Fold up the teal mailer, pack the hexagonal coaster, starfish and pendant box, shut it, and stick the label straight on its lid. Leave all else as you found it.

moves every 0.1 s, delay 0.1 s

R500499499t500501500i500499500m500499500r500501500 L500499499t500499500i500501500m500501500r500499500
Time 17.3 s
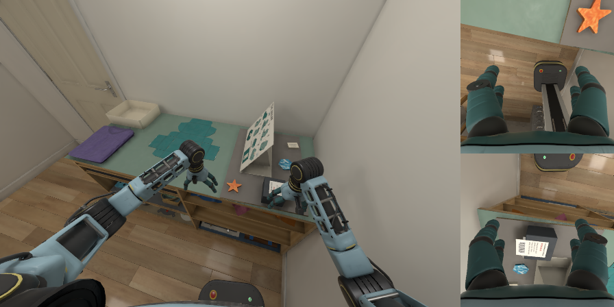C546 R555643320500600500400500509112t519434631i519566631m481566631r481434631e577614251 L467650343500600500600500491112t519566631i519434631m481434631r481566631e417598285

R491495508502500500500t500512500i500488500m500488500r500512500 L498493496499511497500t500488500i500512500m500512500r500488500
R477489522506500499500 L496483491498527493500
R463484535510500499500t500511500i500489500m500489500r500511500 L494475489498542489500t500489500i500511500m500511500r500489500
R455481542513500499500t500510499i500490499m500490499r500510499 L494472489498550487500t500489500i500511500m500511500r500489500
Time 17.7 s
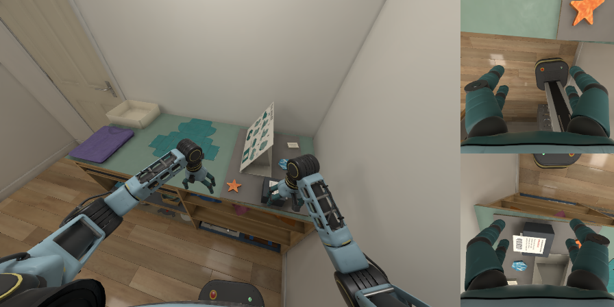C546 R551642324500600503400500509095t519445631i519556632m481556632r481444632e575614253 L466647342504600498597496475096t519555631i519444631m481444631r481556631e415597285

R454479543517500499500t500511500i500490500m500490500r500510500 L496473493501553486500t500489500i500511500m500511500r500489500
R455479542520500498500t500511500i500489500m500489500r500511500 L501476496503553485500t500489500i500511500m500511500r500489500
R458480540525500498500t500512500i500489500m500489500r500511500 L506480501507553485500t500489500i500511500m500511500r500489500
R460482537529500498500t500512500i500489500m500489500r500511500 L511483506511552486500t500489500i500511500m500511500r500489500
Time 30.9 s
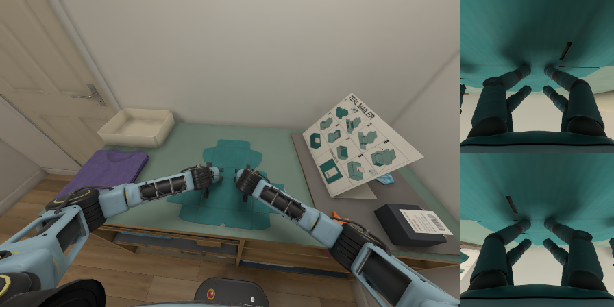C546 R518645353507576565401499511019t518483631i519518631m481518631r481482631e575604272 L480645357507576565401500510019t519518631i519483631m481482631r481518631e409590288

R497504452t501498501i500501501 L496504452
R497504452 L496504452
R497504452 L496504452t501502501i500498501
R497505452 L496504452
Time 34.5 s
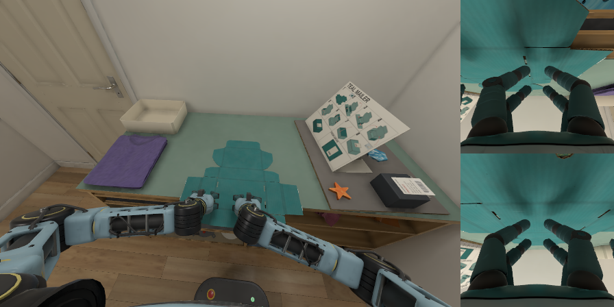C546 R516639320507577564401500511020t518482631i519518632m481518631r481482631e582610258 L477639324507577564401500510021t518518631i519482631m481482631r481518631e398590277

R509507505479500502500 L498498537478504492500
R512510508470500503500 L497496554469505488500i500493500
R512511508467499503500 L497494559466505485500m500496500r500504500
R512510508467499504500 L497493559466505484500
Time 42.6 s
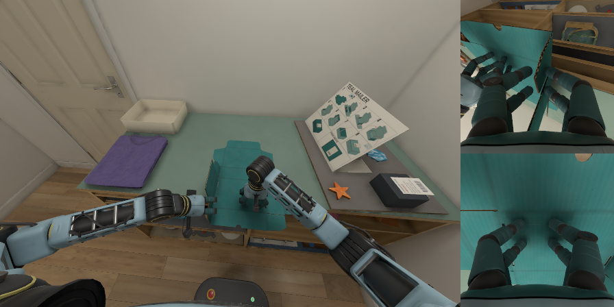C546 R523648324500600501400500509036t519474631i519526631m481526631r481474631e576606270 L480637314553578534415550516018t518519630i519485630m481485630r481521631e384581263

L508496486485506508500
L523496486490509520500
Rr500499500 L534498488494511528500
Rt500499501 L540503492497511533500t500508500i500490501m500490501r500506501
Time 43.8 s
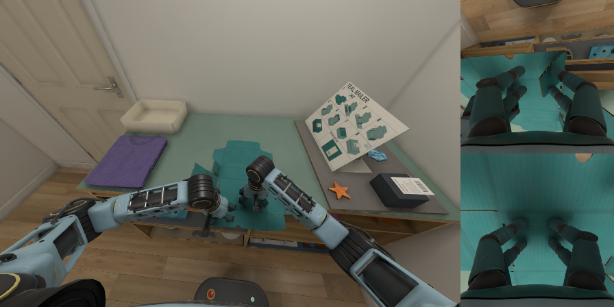C546 R523648324500600501400500509036t519475631i519526631m481527631r481474631e575606270 L490638308523596515404519522037t518527631i519474631m481474631r481527631e408594283

R502507499m500502501r500499501 L470477504490492496500
R504502500 L488479505487495509500r500499500
R507496502 L506483509486497519500
R513487508500500502500i500501500m500502500 L525491514490498523500
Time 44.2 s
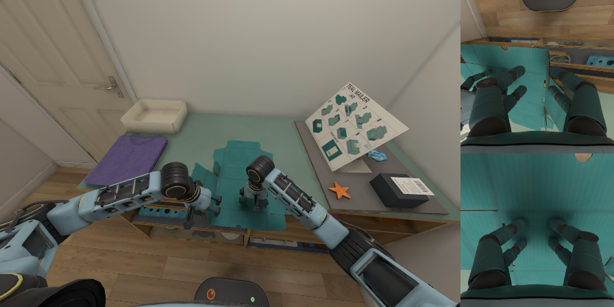C546 R523648324500600500400500509037t519475631i519527631m481527631r481474631e576606270 L482630310526596507404525511036t518526631i519474631m481474631r481526631e396587277

R521478514501500505500t500499500i500499500 L538500519494499522500
R531474522501500509500m500499500r500501500 L541512525498500517500
R538476529501500512500t500501499m500498499r500501499 L537523529500500511500
R545483538502500516500i500499500 L528531529
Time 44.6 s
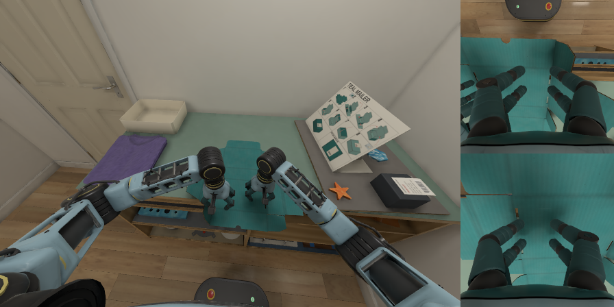C546 R530641329494600501401494509038t519473632i519527631m481528632r481473632e579604269 L491631316503600499400503509036t518526631i519474631m481474631r481526631e416590291

R548489544502500519500 L519534527
R547494546503500521500 L511533520
R543496543503500521500 L505530512
R538497536503501519500 L502524506
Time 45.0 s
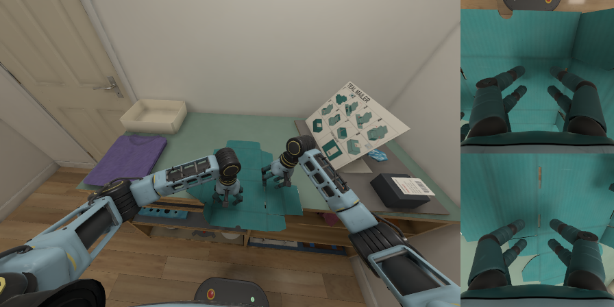C546 R544638343472596502404472509036t519474631i519527631m481526631r481474631e585600271 L498642324500600499400500509036t518526631i519474631m481474631r481526631e427591295

R533497528503501517500 L500519502
R529497520503501515500 L499515500
R524498514502500513500 L499512499
R516499508 L499509499
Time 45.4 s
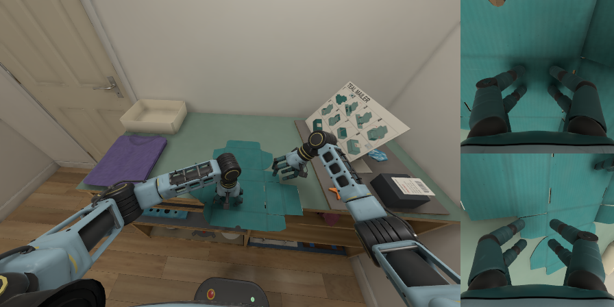C546 R555637353453588504412453508036t519474631i519526631m481526631r481474631e588596274 L498648326500600500400500509036t518526631i519474631m481474631r481526631e428593294

R508500504501500504500
hold
R500500501
Lt500499501i500500501
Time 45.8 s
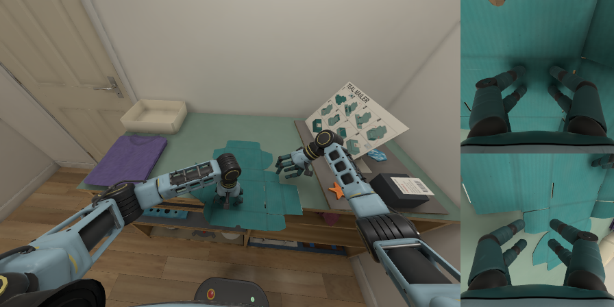C546 R558636355448586505415448507036t519474631i519526631m481526631r481474631e588594276 L498648327500600501400500509036t518526631i519474631m481474631r481526631e429593295

hold
hold
Lm500499501
R499500502
hold
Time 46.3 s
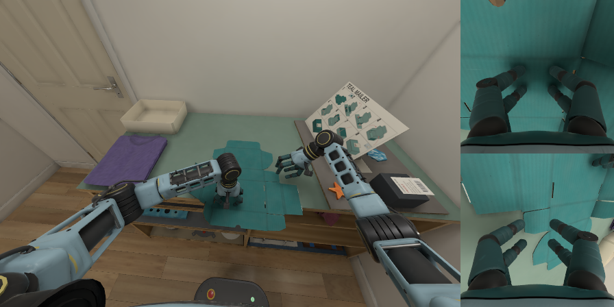C546 R558636355449586505415448507036t519474631i519526631m481526631r481474631e588594276 L498648327500600500400500509036t518526631i519474631m481474631r481526631e429593295

hold
hold
R499501500
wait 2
R501497500506500500500 L499509498505500500500r500500501
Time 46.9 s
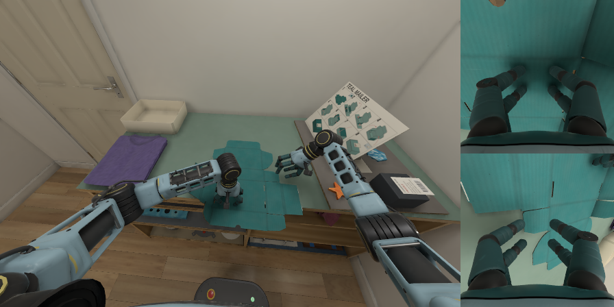C546 R558637356449586505415448507036t519474631i519526631m481526631r481474631e588594277 L498648327500600501400500509036t518526631i519474631m481474631r481526631e429593295

R502495499513500500500 L499509498511500499500m500498501
R503496499517500499500 L499509497515500498500e487503495
R503501500517500499500 L499510497516500498500
R502514504513500500500 L499510498514500498500
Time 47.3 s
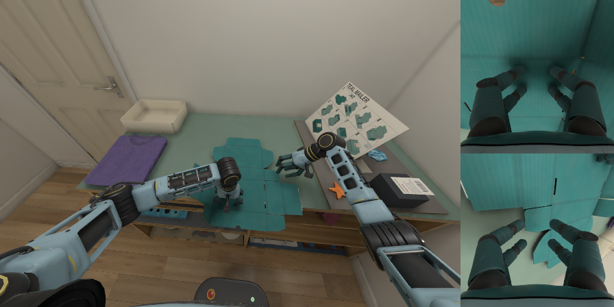C546 R559635356449585514414448502036t519474631i519526631m481526631r481474631e590597272 L498648326501599510400500509036t519526631i519474631m481474631r481526631e426593294

R498524507509500500500 L499510499512500498500
R487519507 L499510500508500499500i500499501
R474506505502500499500
R468490503498501495500 L499509502499500500500
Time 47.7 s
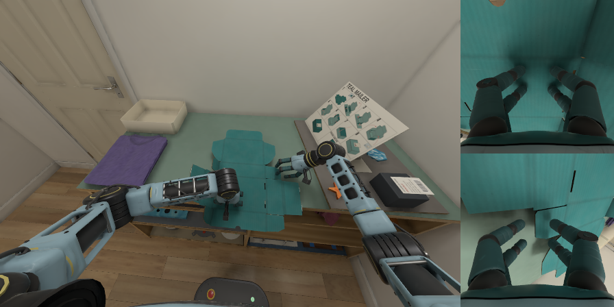C546 R558640358449582525414449495036t519474631i519526631m481526631r481474631e590600268 L498648326502597525400500509036t518526631i519474631m481474631r481526631e423594293

R467482502495502492500 L499509502495500500500
R467479503491503487500 L499509503491500500500t501498500
R466482505488503483500 L499509503488500501500m500497501
R463489508486503479500 L499509503486500501500
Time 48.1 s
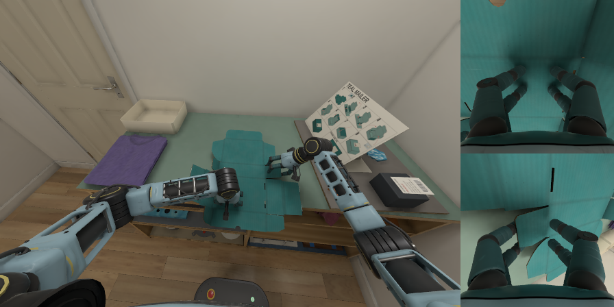C546 R548636358456587522411455499037t519473631i519526631m481526631r481474631e587599272 L498648326502598522400500509036t519526631i519474631m481475631r481526631e424593293

R461499510486503477500 L499509503485500501500
R460508510487502477500r500501500 L499509503487500501500t500499500
R460515510489502479500t500501500 L499509502489500501500
R463521508492501481500 Li500499500m500497500r500500499
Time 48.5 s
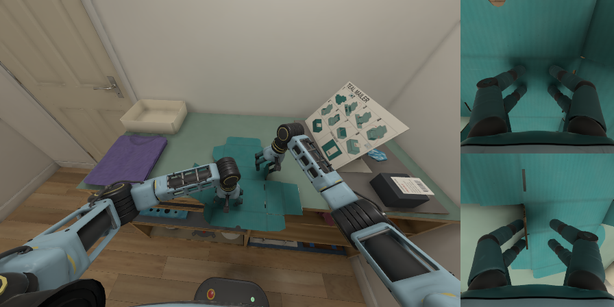C546 R535636361482598507402482508037t519473631i519526631m481526631r481473631e569589288 L498648326500600505400500509035t519526631i519474631m481474631r481526631e428592295

R469522506495501485500r500502500 Lr500501500
R492508502498500496500 L500509499499500500500
R517491498500500508500t500502500
R539479495501500517500
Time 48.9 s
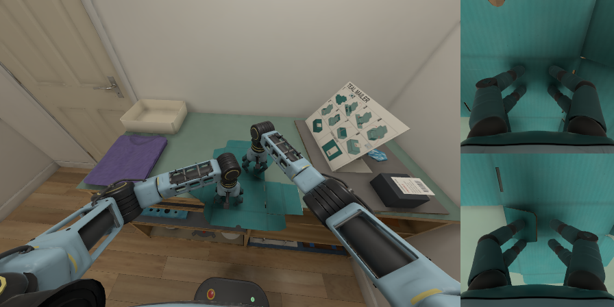C546 R527641362496600501400496509037t519474631i519526631m481526631r481474631e559583291 L499648326500600501400500509036t519525631i519473631m481473631r481525631e429592295

R547475493502500521500t500501500r500499500 Lm500498501
R545476487503502521500t500499500r500499500 Lt499501501
R540480479504504520500 Li500500501
R533488465504507519500
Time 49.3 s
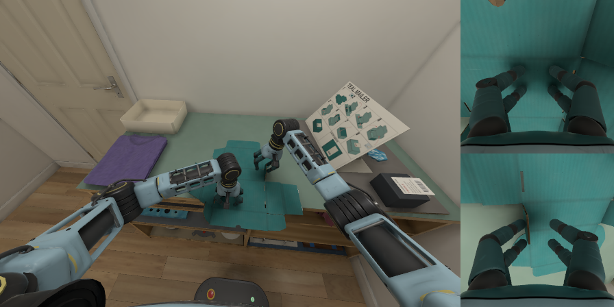C546 R539634360477597503403476510035t519475631i519526631m481526631r481474631e574589286 L498648326500600501400500509036t519526631i519474631m481474631r481526631e428592295

R528496454505510518500
R523505444505513519500
R520511438505514519500
R519515435505515520500e524530408
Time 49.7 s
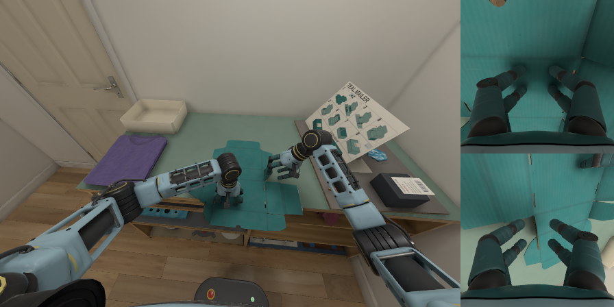C546 R548631348458590513412456517036t519474631i519526631m481526631r481474631e588601269 L498648326500600501400500509035t519526631i519474631m481474631r481526631e429592295

R518516434506515520500e516522403 Lr500500501
R518516433506515520500e507514399
R517517434506515519500e497506400 Lt499500500
R516519439505514518500
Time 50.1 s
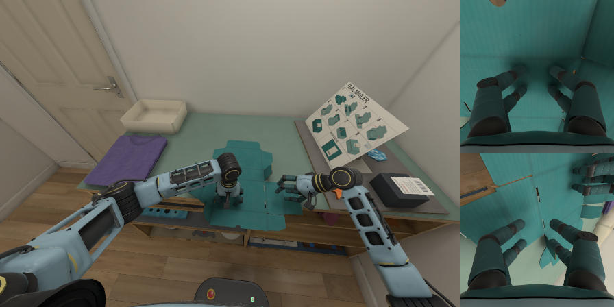C546 R554636327442577528428436527037t519474631i519526631m481526631r481474631e595610238 L498648327500600501400500509035t519526631i519475631m481474631r481526631e429592295

R513523446505513516500 Li500498501
R509531460504510512500
R502536475503507508500 Lm500496501
R488528496
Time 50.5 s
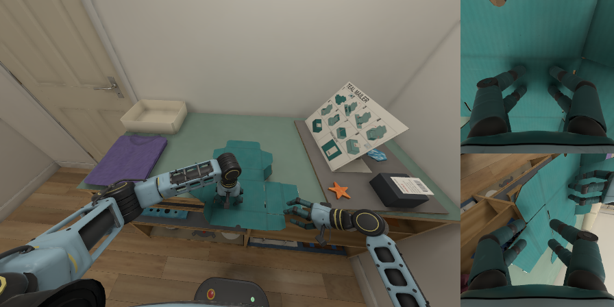C546 R558642309434563541446422532037t519474631i519526631m481526631r481474631e590609210 L498648327500600501400500509035t518526631i519475631m481474631r481526631e429592296

R475514511502501499500
R469497517505499494500
R469485514509497489500 Lt501500500
R473477508514493482500e497501500
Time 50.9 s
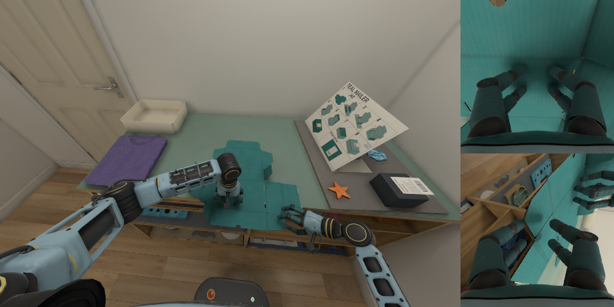C546 R552649309434561545448420531037t519474631i519526631m481526631r481474631e585611209 L498648327500600501400500509035t518526631i519475631m481474631r481526631e429592296

R475473503517490477500r500501500e500499498 Li500497500
R474473500516486471500e504500504
R471476498513483467500e506503515
R467482499508481464500i500498499m500499500r500504499e504508531 Li500497501
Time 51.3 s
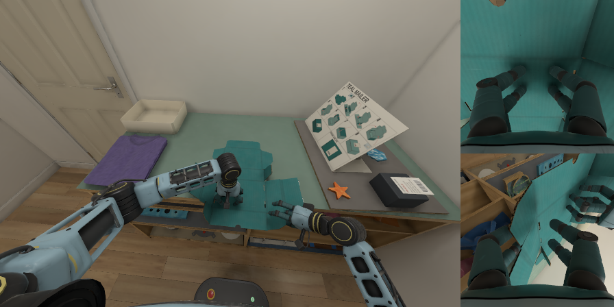C546 R544641311445567550428432512038t519473631i519526631m481526631r481470632e585611209 L498648327500600501400500509035t519526631i519475631m481474631r481526631e428592296

R465489500503481463500t500506499i500491498m500492499r500511498e499512546 Lr500499501
R463496501499481463500t500511497i500484495m500485496r500518495e491514559 Lt500500501
R467500501497483466500t500514496i500481494m500482494r500522494
R486500501498493485500t500508498i500490497m500491497r500514496 Li500496501
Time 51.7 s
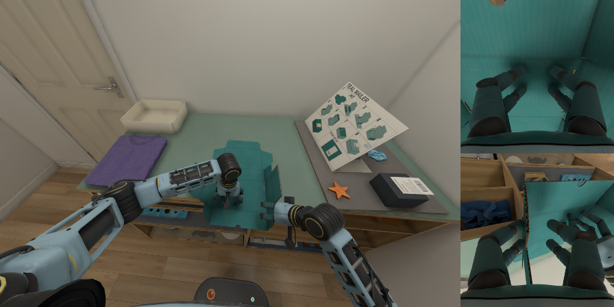C546 R533637311466583545406467490028t519476631i519520630m481520630r481473631e585614221 L498648327500600501400500509035t519526631i519475631m481474631r481526631e428592296

R508498500501504508500t500504500i500498500m500498500r500505499 Lm500497501
R525499498501511525500i500502502m500502502r500499501
R532500496500514531500t500500501i500504503m500504503r500497502 Li500497501m500498501
R528501493494511527500r500496502e511488464
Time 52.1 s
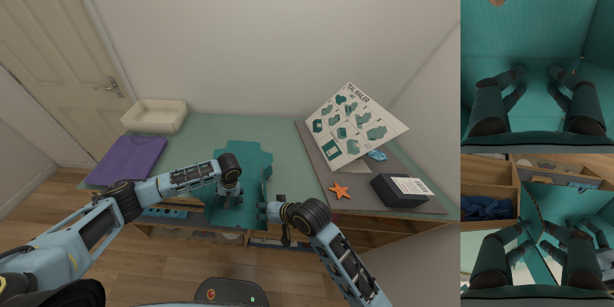C546 R533637310469584544405470489011t519484629i519511627m481512627r481484628e586614223 L499648327500600501400500509035t519525631i519474631m481473631r481525631e429592296

R520501490489506520500t500499501i500503502m500503502r500499501
R505498488485499507500i500503501r500499501 Lm500498501
R490496488484494495500m500502501 Lt500501500r500500499
R475496491486491482500i500502501 Lr500500499
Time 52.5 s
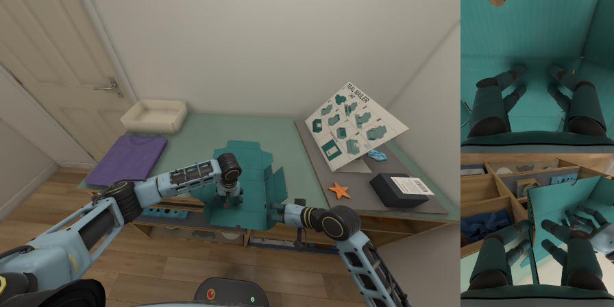C546 R540637307452578540415447501015t519483630i519514630m481515630r481481630e589611215 L498648327500600501400500509035t519525631i519474631m481473631r481526632e429592296

R466499496489490473500m500502501 Lm500499501
R462504500491489468500t500491501i500511501m500510501r500493501
R461509502491489467500t500489501
R462516503490489470500t500489500e457505562 Lm500498501
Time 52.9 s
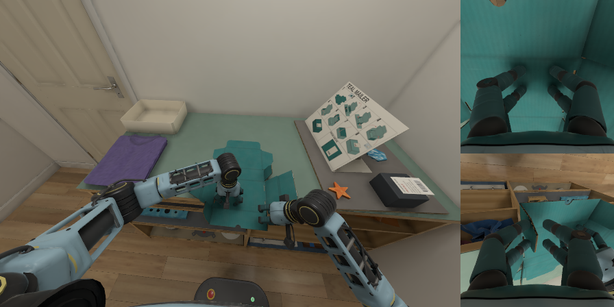C546 R531637305470592523405470498020t519481631i519517631m481518631r481480631e587614233 L498648327501600501400500509035t519526631i519475631m481474631r481526631e428592295

R467518503490490477500t500496500r500496500
R489506501496496493500t500501500 Li500496501
R514489499504504510500
R534479497508509522500t500502500 Li500496501r500501501
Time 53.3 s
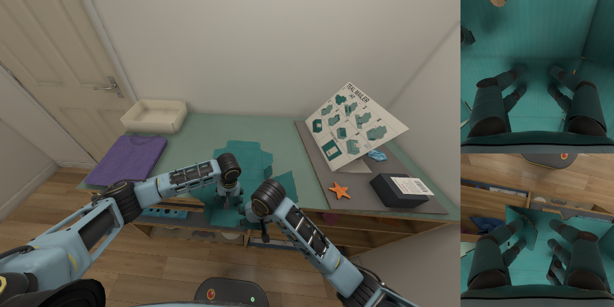C546 R521642305495599512401497489038t519472631i519526631m481526631r481473631e576615250 L499648327501600501400501509035t519526631i519474631m481474631r481525630e429592295

R542477496508511525500 Lt499501501
R540478496502510520500r500501500
R534479497495508511500 Lt499501501
R526479498486506498500e515490524
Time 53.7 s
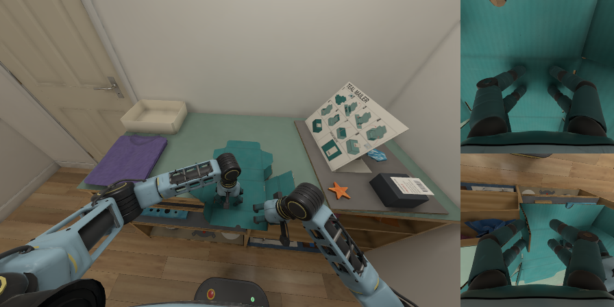C546 R532635304473594520404473499037t519474631i519526631m481526631r481473631e587614237 L498648327501600501400501509036t519526631i519474631m481474631r481526631e428592296

R520479499480504488500e514484551 Lm500499500
R513484500483502487500e512484549
hold
R503496500 Lt500501501
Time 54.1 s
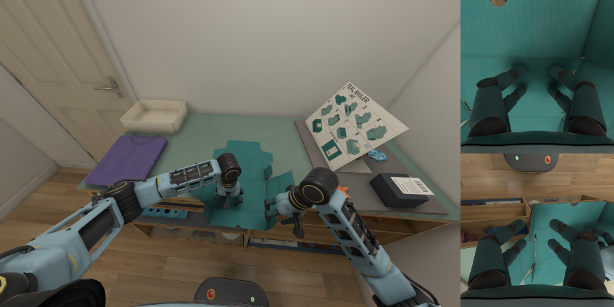C546 R539628303480598506402479508037t519474631i519526631m481526631r481474631e592610247 L499648327500600501400500509036t518526631i519474631m481474631r481526631e429592295

hold
Lr500502501
hold
R496500501500493498500t500488500i500512500m500512500r500488500e505494509
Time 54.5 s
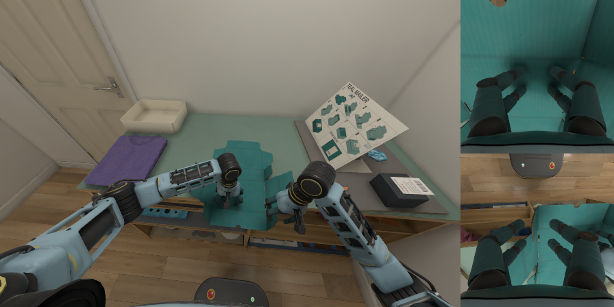C546 R540627303482598502402482509037t519474631i519526631m481526631r481474631e592609250 L498648327500600501400500509036t519526631i519474631m481474631r481526631e429592296

R489500502501479495500t500476500i500524500m500524500r500476500e511484524
R482500503502467493500t500466500i500534500m500535500r500466500e515474538 L499510500
R478500504502460491500t500470500i500530500m500531500r500470500e514468545
R478500503503458491500i500521499m500521499r500479499e510465546 L498511500i500495501
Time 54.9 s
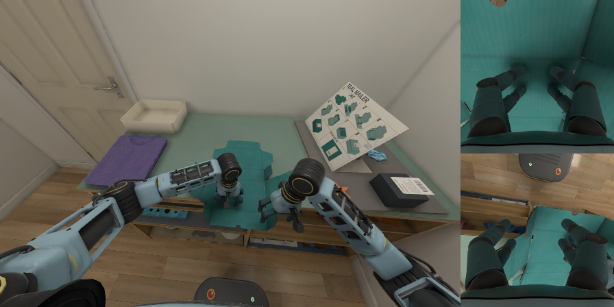C546 R536627304488599500402488485088t519446632i519550632m481550632r481449632e595605256 L498648327500600501400500509036t519526631i519474631m481474631r481526631e429592296

R479500503504457491500e506463544 Lm500500501
R481501501506457491500m500504499e505462539 L498512499
R483503500510458490500e502467531
R486506497513460490500e501478520
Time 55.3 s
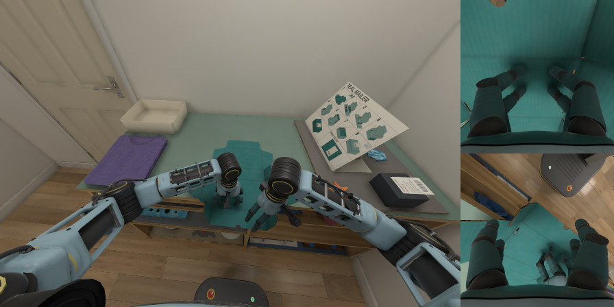C546 R530627304499600503420501440112t519434632i519566631m481565631r481434631e597593271 L498648327500600501400500509036t519526631i519474631m481474631r481525631e429592296

R488507496517461491500 Lr500503501
R489508494518461492500
R490509494520461492500 L499512500
R490509494520462492500
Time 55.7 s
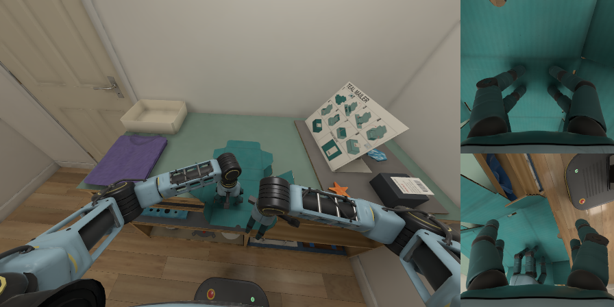C546 R526630303505597523455523413112t519434632i519566631m481566631r481434631e597587276 L498648327500600501400500509036t519526631i519474631m481474631r481525631e429592296

R491509494521463492500 Lt500502501
R492508494522467493500
R495507493523471494500e512501488
R497506492527478495500e510507484 Lm500501501
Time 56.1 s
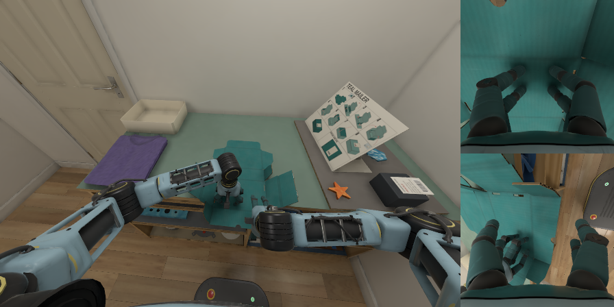C546 R523633302499588547496547412112t519434632i519566631m481566631r481434631e599585276 L499648327500600501400500509036t519526631i519474631m481474631r481526631e429592296

R499505490533486495500e506514483 Lr500503501
R501504490535488500500e508509482
R502504490532485507500e521497477 Lt500502500
R503506490527482511500
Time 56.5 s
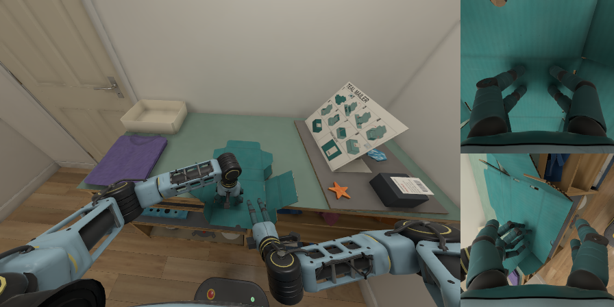C546 R523634299490566575513575435112t519434632i519566631m481566631r481434631e602588270 L499648327500600501400500509036t519526631i519474631m481474631r481526631e429592296

R504511490524482511500
R504516491523485509500
R504522492522488508500e509507477 Lt500501501
R503523496519491507500e503511481 Lm500499500
